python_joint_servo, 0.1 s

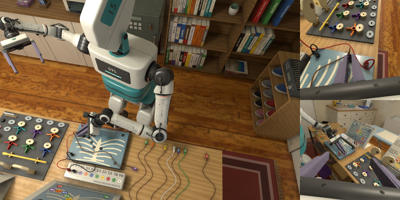R joints 138 115 -100 98 -42 100 -55, 310 -432 352, 42 79 -44, 88 -47 0, 128. L joints 39 20 -67 115 -155 66 27, 431 -100 56, 44 -57 -69, -79 -61 0, 11. Torso joints 318. Base. Camera 639 459 1145, -48 -24 -84, -47 88 2
right.servo_j([2.408, 2.006, -1.745, 1.706, -0.737, 1.739, -0.954])
right.gripper.move(0.128)
left.servo_j([0.676, 0.344, -1.176, 2.011, -2.700, 1.153, 0.474])
left.gripper.move(0.011)
torso.move(0.318)
base.move(0.000, 0.000, 0.000)

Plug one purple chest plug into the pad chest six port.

right.servo_j([2.408, 2.006, -1.746, 1.706, -0.737, 1.739, -0.955])
left.servo_j([0.675, 0.343, -1.177, 2.006, -2.700, 1.149, 0.473])
left.gripper.move(0.026)
